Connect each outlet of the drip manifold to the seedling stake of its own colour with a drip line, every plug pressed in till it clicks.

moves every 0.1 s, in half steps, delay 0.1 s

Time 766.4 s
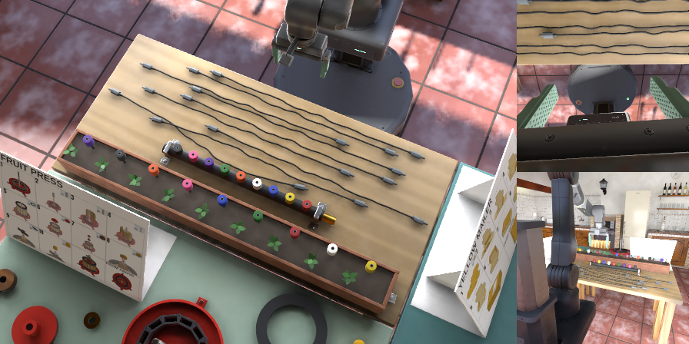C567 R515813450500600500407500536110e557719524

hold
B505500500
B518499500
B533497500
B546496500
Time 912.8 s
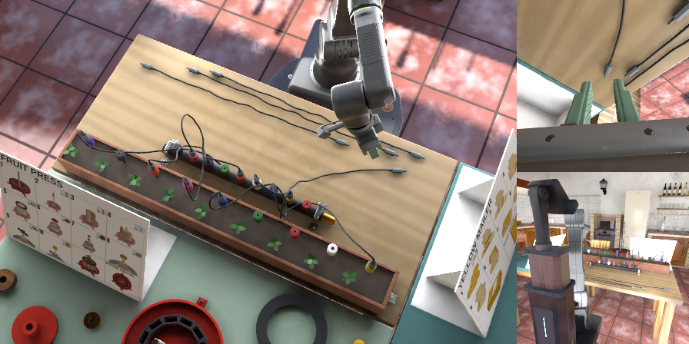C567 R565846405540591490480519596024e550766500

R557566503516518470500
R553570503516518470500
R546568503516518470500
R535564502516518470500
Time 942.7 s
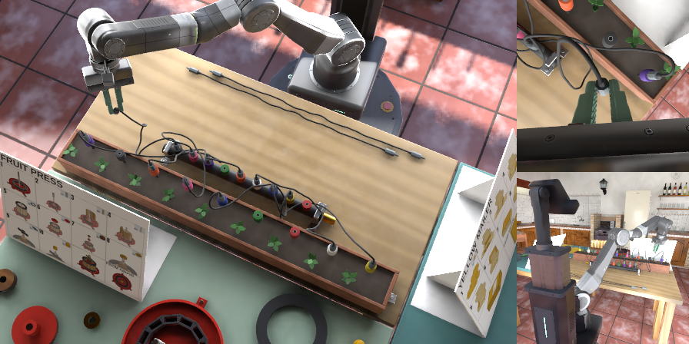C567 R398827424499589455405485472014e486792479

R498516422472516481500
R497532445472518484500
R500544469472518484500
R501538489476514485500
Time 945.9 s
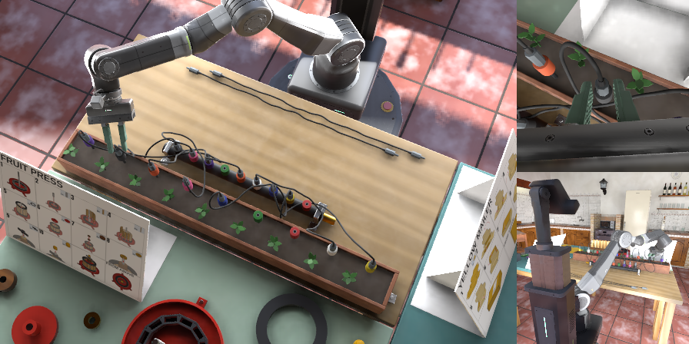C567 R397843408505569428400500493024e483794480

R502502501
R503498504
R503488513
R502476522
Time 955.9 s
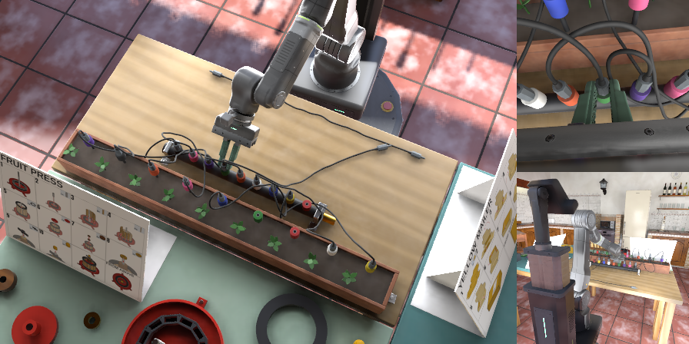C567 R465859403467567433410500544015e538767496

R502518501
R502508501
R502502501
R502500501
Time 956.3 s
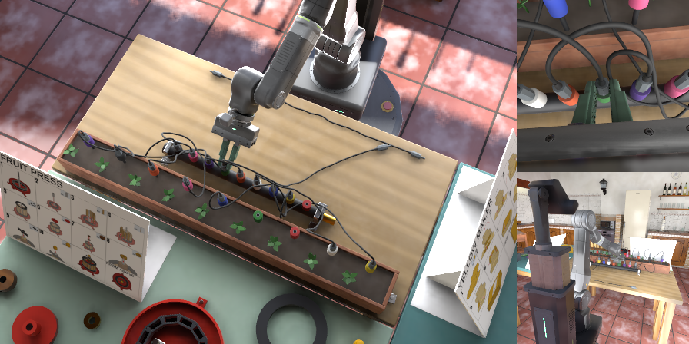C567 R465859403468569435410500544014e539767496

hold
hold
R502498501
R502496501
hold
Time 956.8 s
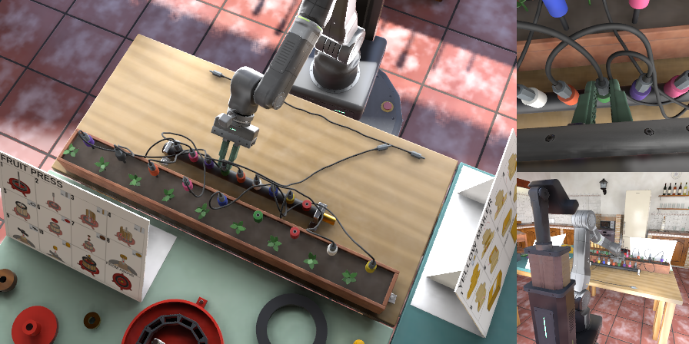C567 R465859403469570436410500544014e538767496

hold
R502496501500500500510
hold
hold
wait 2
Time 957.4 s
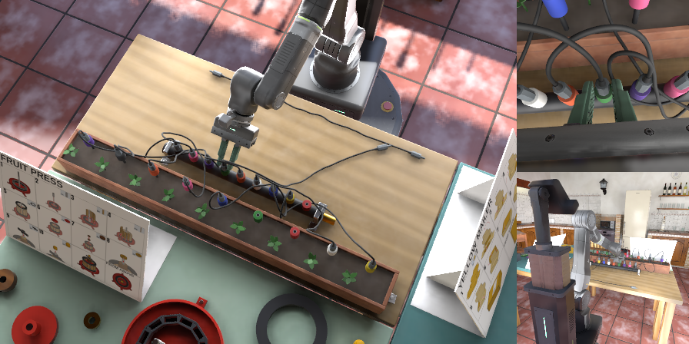C567 R465859403469570436410500544024e538767496

hold
R505492507
R510480519
R519458532505502498500
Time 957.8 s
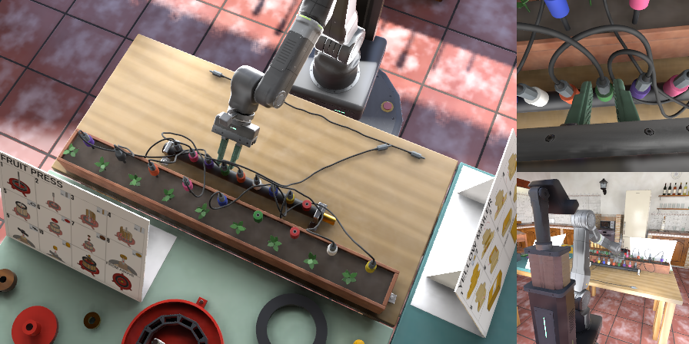C567 R466857404469570436410500544024e539767497

R529434544515508492500
R540420548523514487500
R550418546526516484500
R562424541529518483500
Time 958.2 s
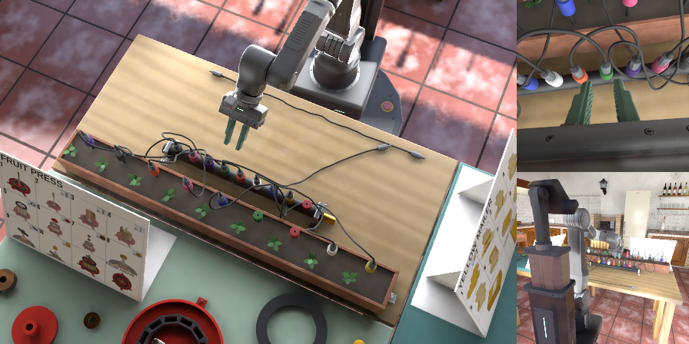C567 R473843413470579447413500550024e547765508

R576434535530518482500
R589450528529518479500
R599464522527520478500
R605476518527518478500
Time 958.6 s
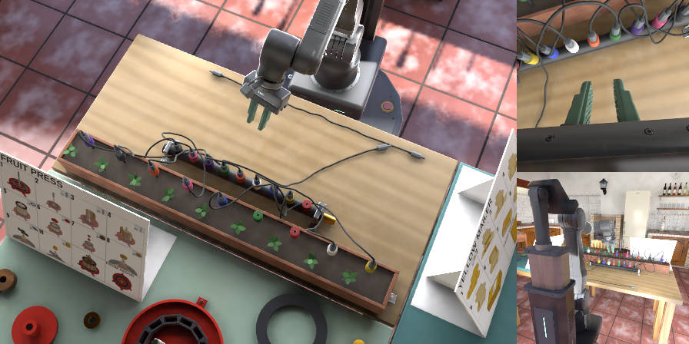C567 R492830421477593471422500563024e551765517

R609486516526518475500
R609494511527518474500
R610502510525518473500
R611510508524518472500
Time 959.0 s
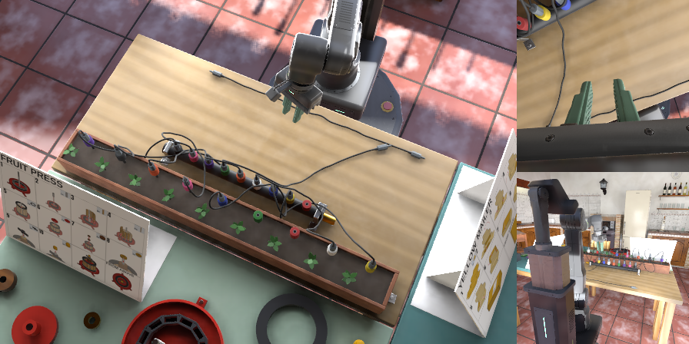C567 R512827424489599489430500572024e550765517

R609518507524518472500
R606526503524518472500
R606536501522518471500
R602546499520518470500
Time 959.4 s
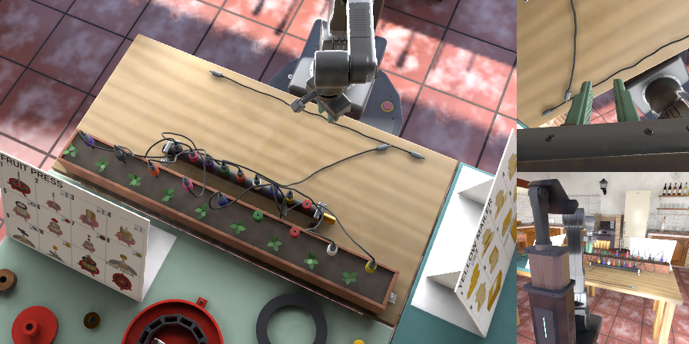C567 R535832425508600506441499581024e549765512

R598554497518518469500
R591562493517518466500
R586570490517518466500
R577578490515518467500
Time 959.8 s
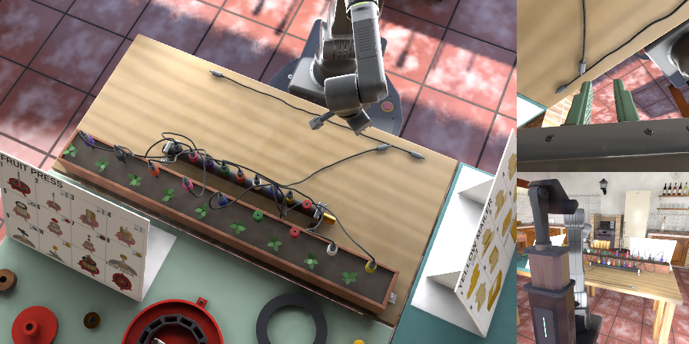C567 R555844424531594517452500588024e549766505

R571582489513520466500
R561582491513520466500
R551578493513520466500
R536562496509518469500
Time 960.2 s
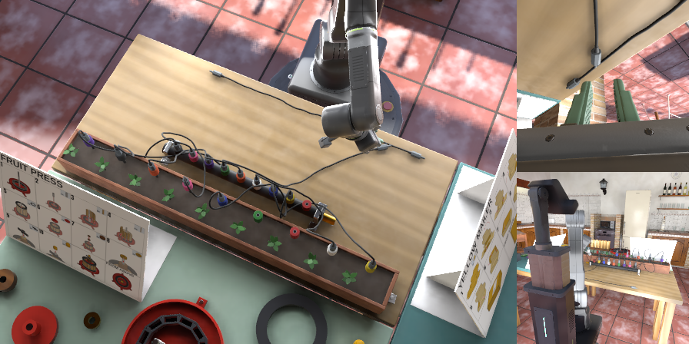C567 R569861422554581521465499594024e549767493

R521542499507514474500
R509522500504508484500
hold
hold
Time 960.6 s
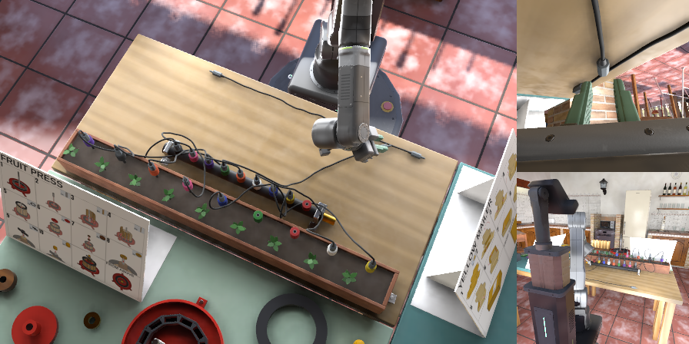C567 R573869422568571519473500596024e548769483

hold
R499500502
hold
R498502504
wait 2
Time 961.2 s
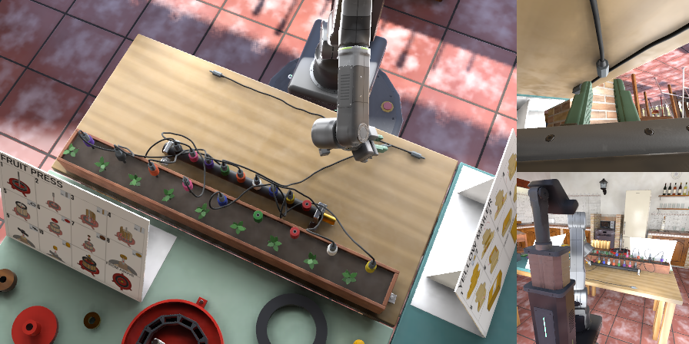C567 R573869422568571519473500596024e548769483

hold
R504512502500504500500
R505526503500508500500
R505530503
R504522502500504500500
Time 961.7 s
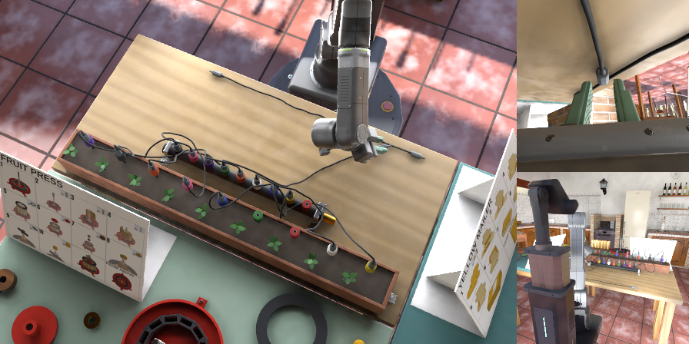C567 R573873422568571517476500597024e548769482

R502514501
hold
R500502500
R500500500500500500476
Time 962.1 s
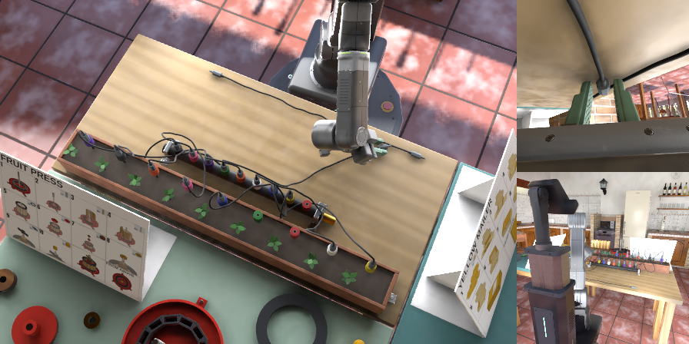C567 R574876422569571516477500597024e548770480

hold
hold
R499500502
hold
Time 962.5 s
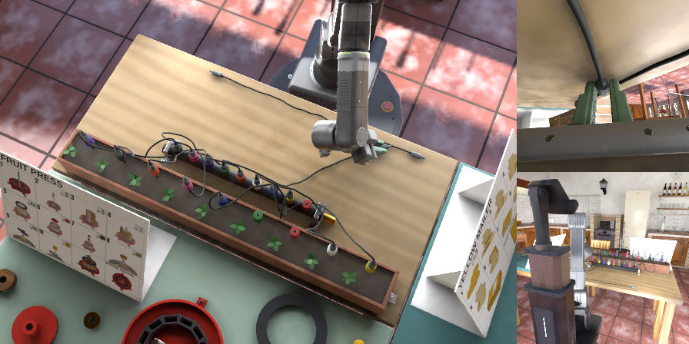C567 R574876422569571516477500597015e548770480

hold
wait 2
R497480501497498510500
R492458498494494520500
R479428493492492529500
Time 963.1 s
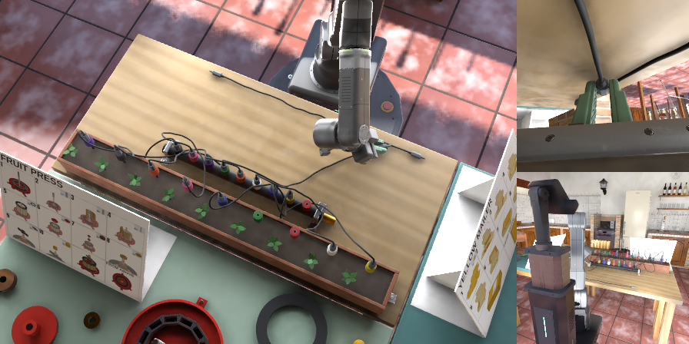C567 R573873422565574516476500597014e548770482

R463410488491492534500
R448404480491492536500
R435412473489492535500
R427422467489490535500
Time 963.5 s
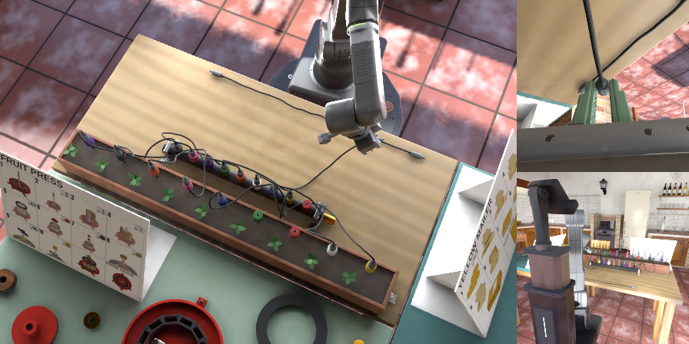C567 R564854418544589514471500596014e550767495

R421432461488490537500
R414444453488492537500
R409454449488492537500
R407464445486490536500
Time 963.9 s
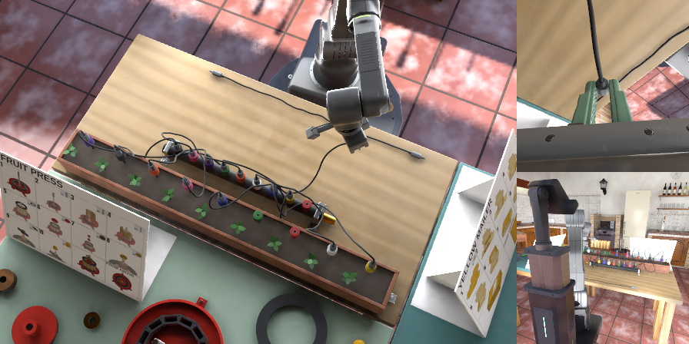C567 R547840409518598507464500593014e550766496

R405470444486490536500
R404476441484492535500
R405480440484490535500
R406484438484490535500
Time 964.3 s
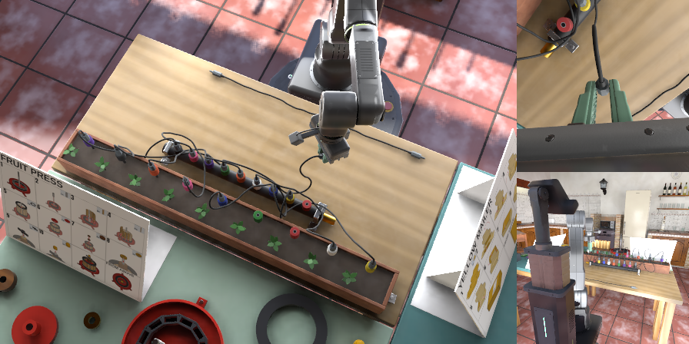C567 R524833395490599495457500590014e548768488

R405488435483490534500
R406492433482492536500
R406494433482492536500
R408496430481490533500
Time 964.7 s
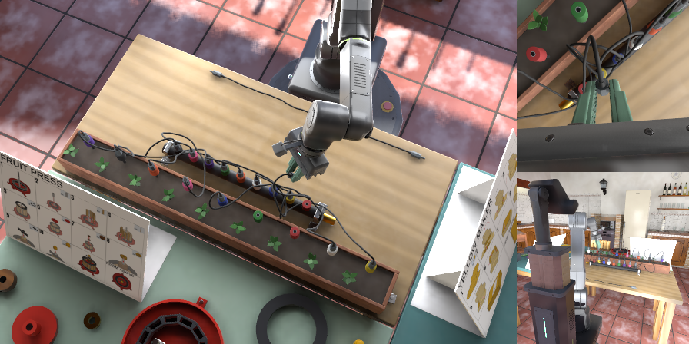C567 R507831383469594484453500588014e547769482

R413500428481490533500
R428516434480490535500
R447530446481490533500
R472534467482492527500
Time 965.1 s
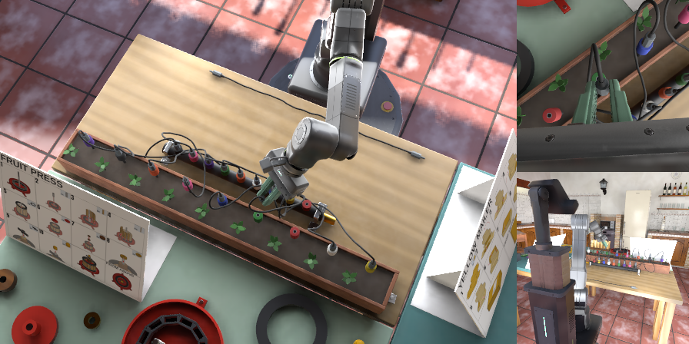C567 R490832368449580469447499585014e544772474

R490532488485494519500
R500520500492496512500
hold
hold
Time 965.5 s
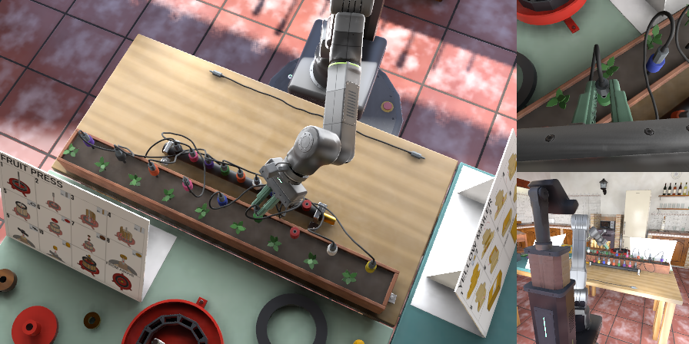C567 R487837365441570460444500583014e544773473

hold
R502508501501500498500
R502516501
R500518500501500498500
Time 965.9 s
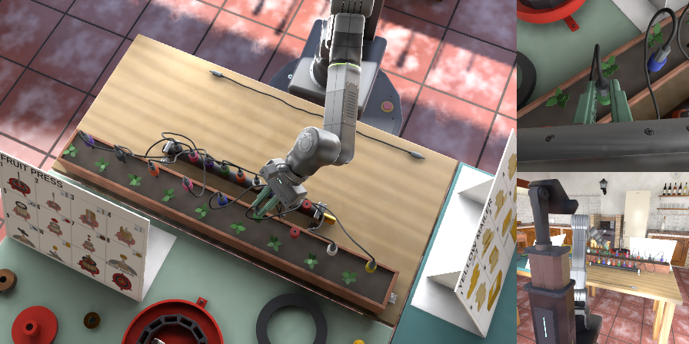C567 R487838365442571461444500583014e544773473

R499518502
R501520503
R501526503
R501534503
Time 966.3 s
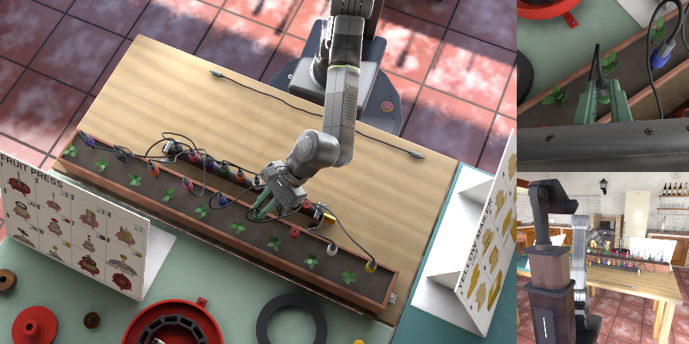C567 R487842365441570460444500583014e544773472

R501540503
R499540502
hold
R499524502
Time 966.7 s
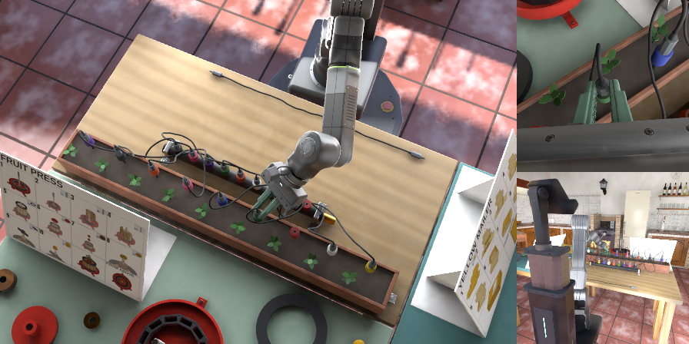C567 R487843365440569459444500583014e544773471

R499516502
R499508502
R499502502
R499500502
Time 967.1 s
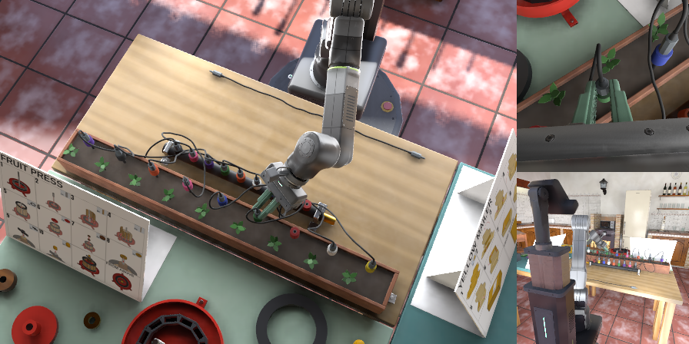C567 R487843365441571460444500583014e544773471

hold
hold
R500498500
R500496500
hold
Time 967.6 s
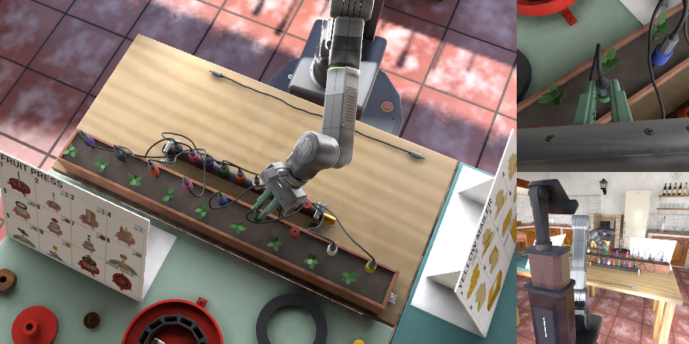C567 R487843365442571461444500583014e544773471

hold
R499496502500500500510
hold
hold
hold
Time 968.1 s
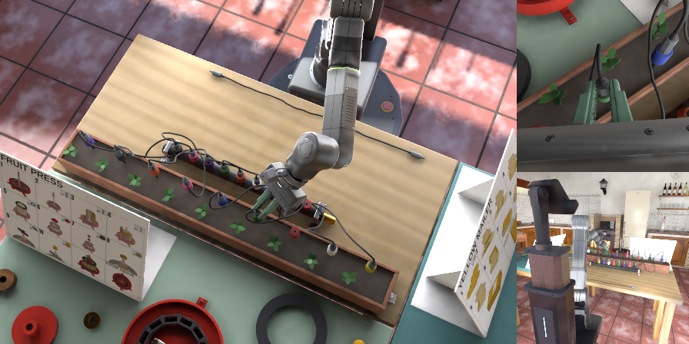C567 R487843365442572461444499583014e544773471

R501498503
hold
R506492505
R516478513
R534460522498502495500
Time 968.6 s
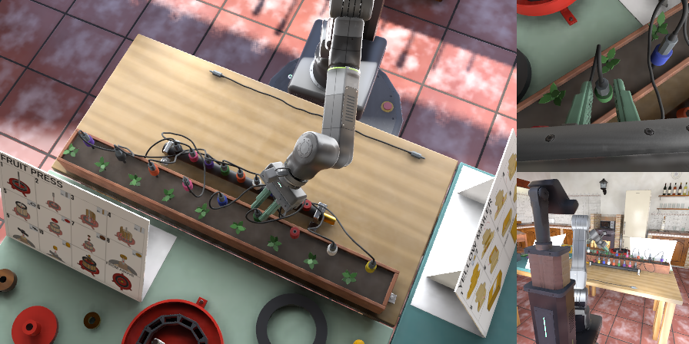C567 R488843365442572461444500583024e544773472

R549440532499508484500
R563436539502514474500
R579450543503516468500
R589468546502516465500
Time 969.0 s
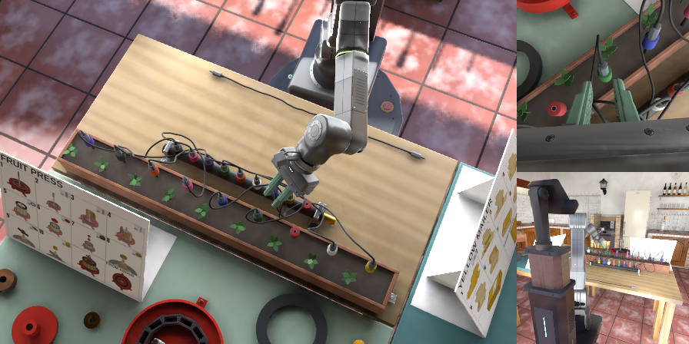C567 R498832371448577464449505586024e547770480

R592480548503518463500
R594490549503518463500
R597496548503518463500
R596500550503518463500
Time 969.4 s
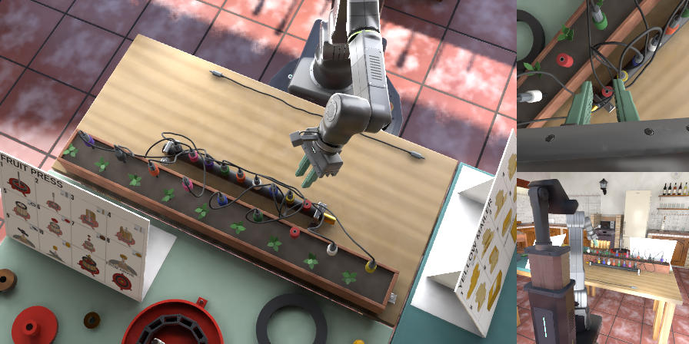C567 R517827381465589471463515592024e550768488

R594506549503518463500
R594510549503518463500
R594514549503518463500
R594520549503518463500
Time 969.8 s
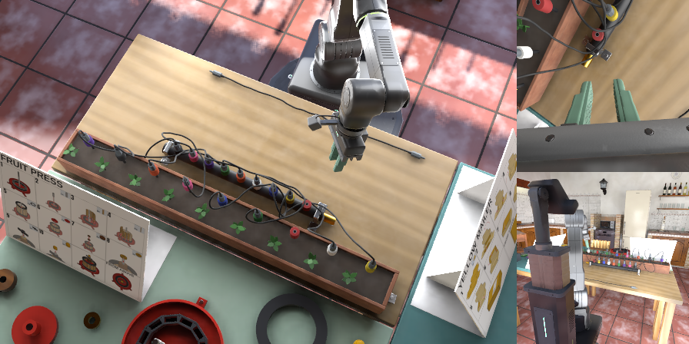C567 R537828391486596476480521596024e551766497

R592524548503518463500
R591530547503518463500
R588538543503518463500
R586544542503520463500
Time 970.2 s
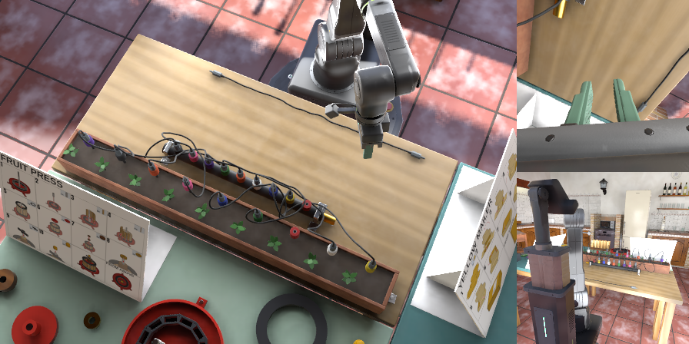C567 R557833401509597478498522598024e550765506

R582552542503520463500
R578558540503518463500
R576564537501518462500
R571572532501518462500
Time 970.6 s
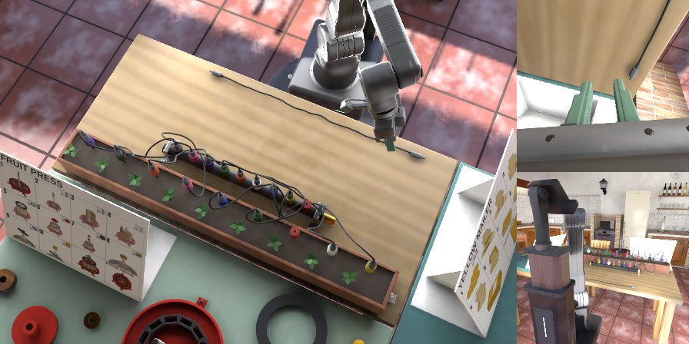C567 R575843410531592478517518597024e549765513

R566576530503518463500
R557576525503518463500
R545574517503518463500
R531560509503516468500
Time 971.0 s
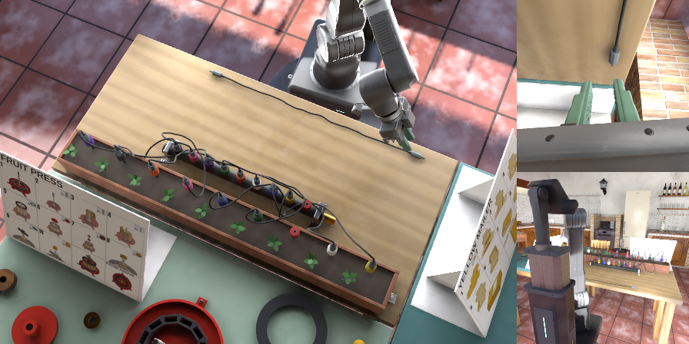C567 R590859417551582474533509594024e549765513

R517542502501514476500
R507522499499510484500
hold
R499502502501500498500
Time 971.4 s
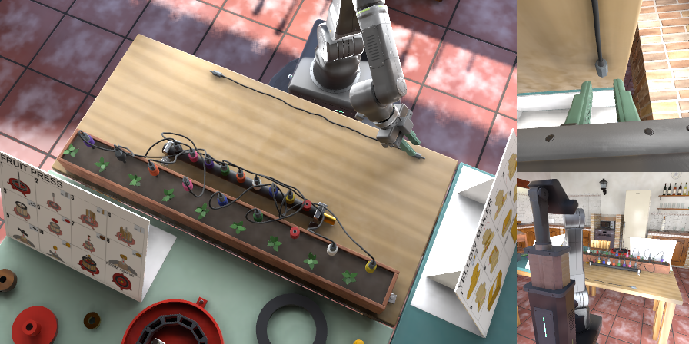C567 R594868417563571469544501590024e550765507

R499500502
hold
R503508499
R511522497
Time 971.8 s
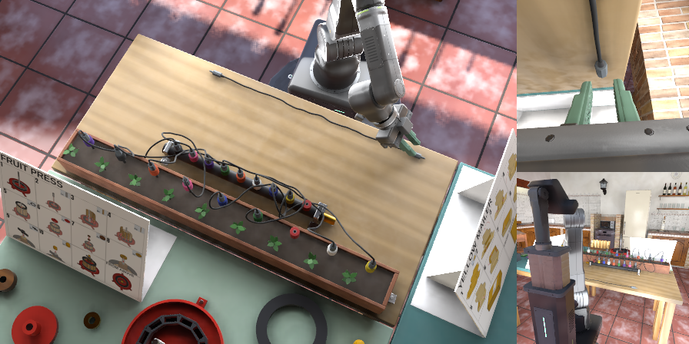C567 R594869418563571469544500590024e550765507

R512530495
R509530496
R504522497
R500510500
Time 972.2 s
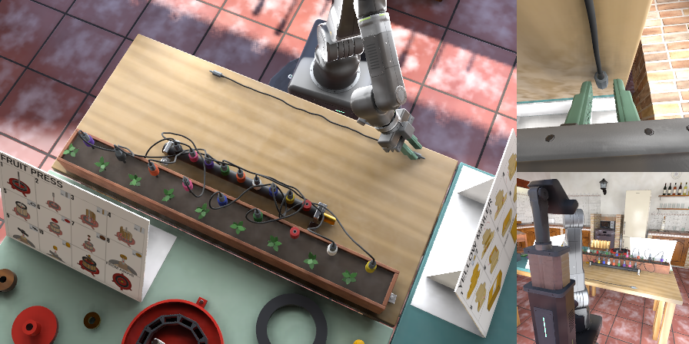C567 R597875416563571469544500590024e552766500

R499502502
hold
R500500500500500500476
hold
hold
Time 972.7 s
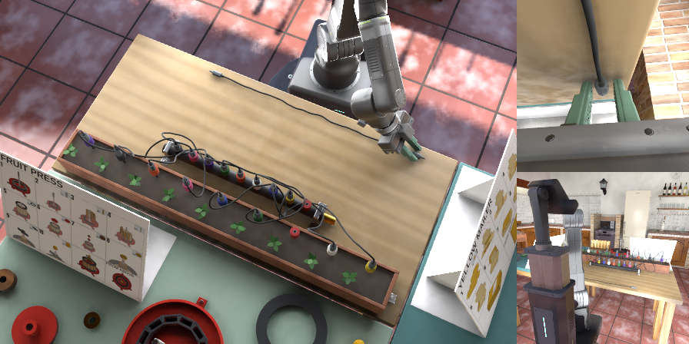C567 R597876416563571469544500590024e552766500

hold
R499500502
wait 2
R498484499496494507500
R495464497494488517500
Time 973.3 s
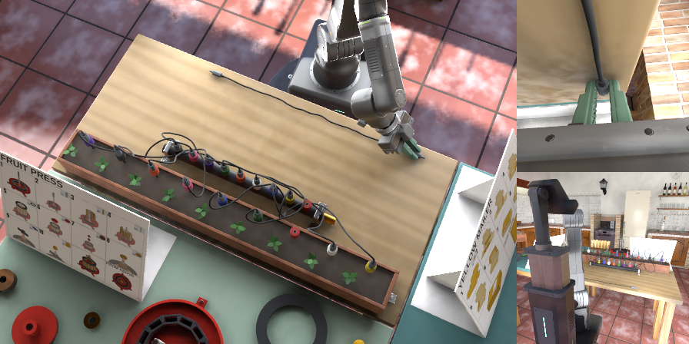C567 R597876417563571469544500590014e552766500

R487438495492482525500
R478418491490478528500
R469410486490478528500
R464412482492478529500
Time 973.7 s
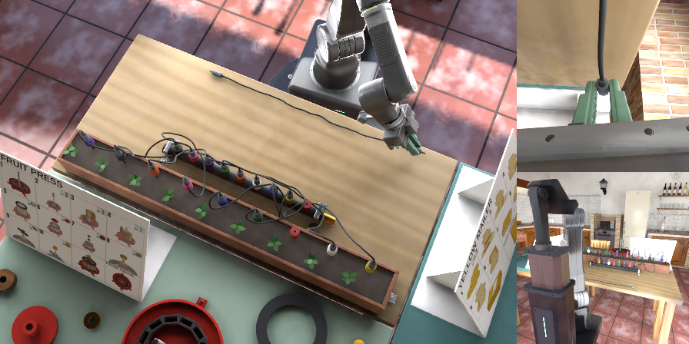C567 R594864415555579472531512594014e550765509

R459416479491478531500
R456420477489478530500
R452422475489478530500
R446426474489478530500
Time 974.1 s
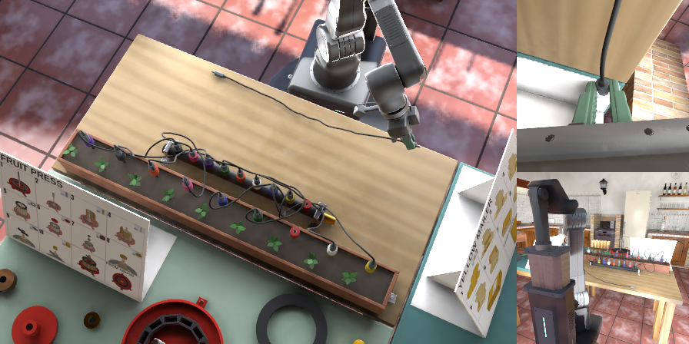C567 R586845411541588474511524596014e548765514

R442430472489476530500
R438436468491476531500
R433444465491478531500
R427452462489478530500
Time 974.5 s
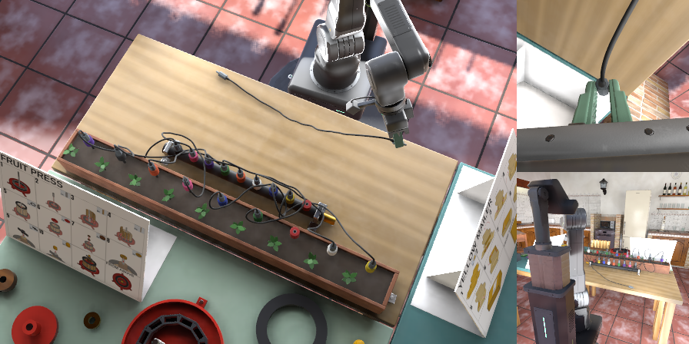C567 R573830405525593472488531594014e549765513

R421460461489478530500
R419468460489478530500
R417480459489478530500
R416488459491478531500
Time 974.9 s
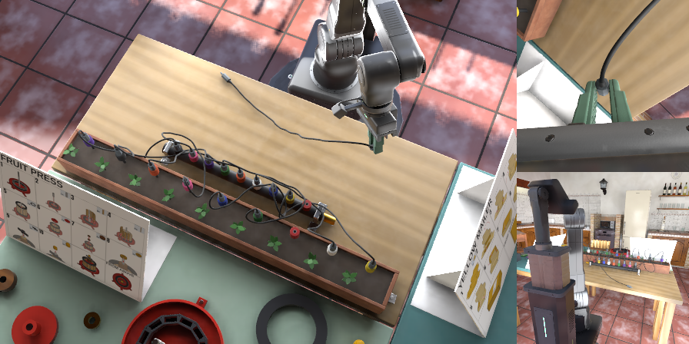C567 R557821396509594468465533588014e550765508

R414498458490478533500
R415508456488478532500
R417522459489478530500
R421536461489478530500
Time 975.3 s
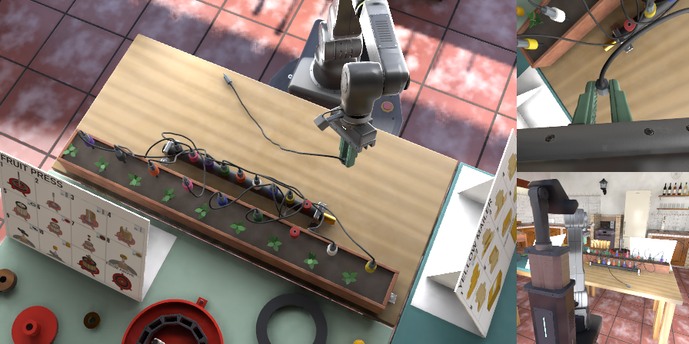C567 R538820387493592460444529577014e550766502

R430552466489478530500
R442568472489478530500
R459582479488478532500
R471588487488478532500
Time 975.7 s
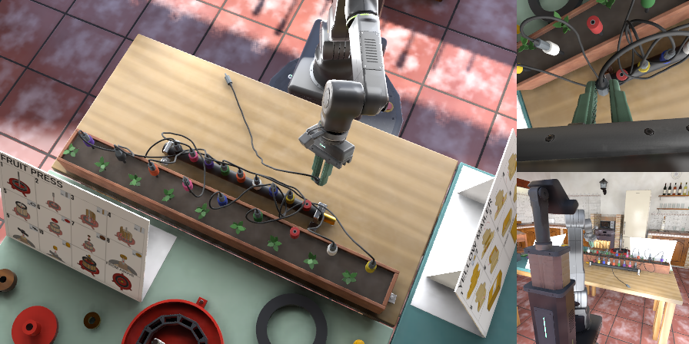C567 R523831379481585452426520564014e549766497

R485584494489478530500
R494574499490478528500
R500552500490480524500
R502532501494484517500
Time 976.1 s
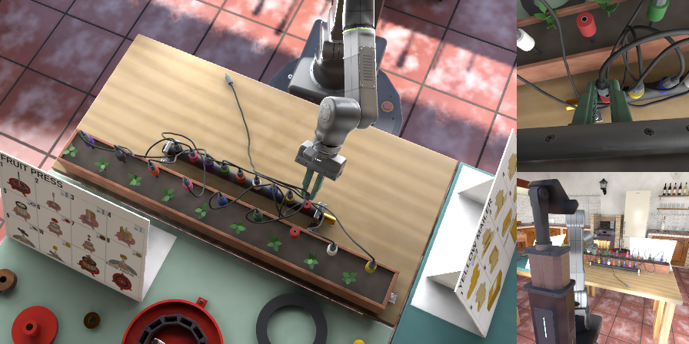C567 R518848377471575441414506550014e549767494

R501516503495492509500
hold
R501500503
hold
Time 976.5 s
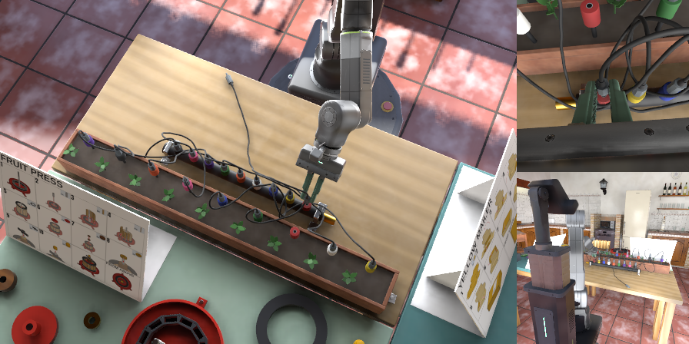C567 R519853377469571436410500544014e549767493

hold
R500504500
R500512500499500502500
R500516500
R499518502
